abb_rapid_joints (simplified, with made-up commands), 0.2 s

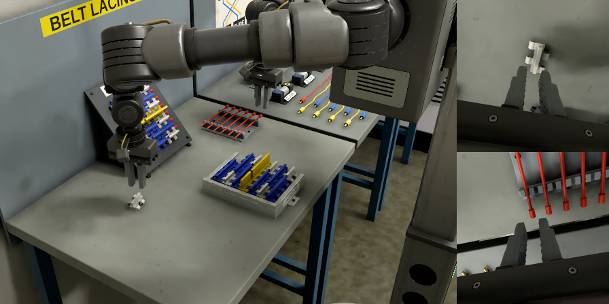R joints 83 28 -118 95 -59 -9 -114, 494 -231 67, 0 0 -100, 100 0 0, 18. L joints 83 31 -117 79 -59 0 64, 554 304 68, 0 0 -100, 97 25 0, 18. Torso joints 904. Base. Camera -181 1057 815, 44 -71 -54, -85 -53 0
T_ROB_R: MoveAbsJ [83.2,28.2,-117.9,95.3,-59.3,-8.6,-113.8], v10, fine, tool0;
T_ROB_R: g_MoveTo 17.8;
T_ROB_L: MoveAbsJ [83.2,31.4,-117.4,79.5,-58.8,-0.2,63.9], v10, fine, tool0;
T_ROB_L: g_MoveTo 17.8;
Set_torso [903.9];
Set_base [0.0,0.0,0.0];

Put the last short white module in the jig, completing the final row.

T_ROB_L: MoveAbsJ [82.2,31.4,-117.6,77.2,-57.6,0.1,62.5], v60, fine, tool0;
